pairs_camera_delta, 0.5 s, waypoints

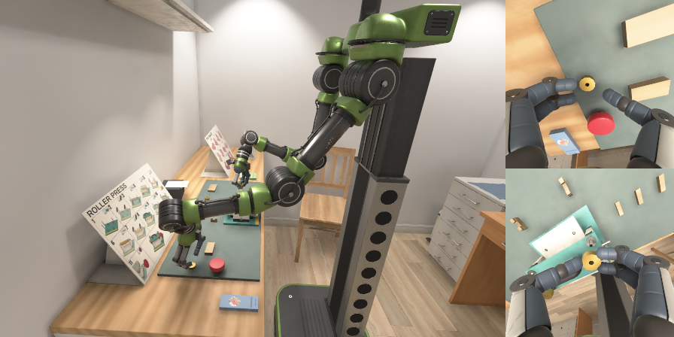R -60 90 1198, -4 93 37, 46 -32 83, 17, tips 0 -17 129, 12 17 130, -12 17 131. L -212 319 850, -3 93 37, 42 -32 85, 34, tips 0 26 129, 12 -25 130, -12 -25 130. Base. Camera 1510, 3 -93 -37

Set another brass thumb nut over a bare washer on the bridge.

R: position x=-9 y=+2 z=+8 rotation rx=+1.2 ry=+0.6 rz=-0.7 grip=-15 thumb thumb_x=+0 thumb_y=+4 thumb_z=-1 index index_x=+0 index_y=-5 index_z=-2 middle middle_x=+0 middle_y=-4 middle_z=-2 | L: position x=+0 y=+0 z=+0 grip=+1 thumb thumb_x=+0 thumb_y=+0 thumb_z=+0 index index_x=+0 index_y=+0 index_z=+0 middle middle_x=+0 middle_y=+0 middle_z=+0 | base forward=+0 left=+0 turn_left=+0.0
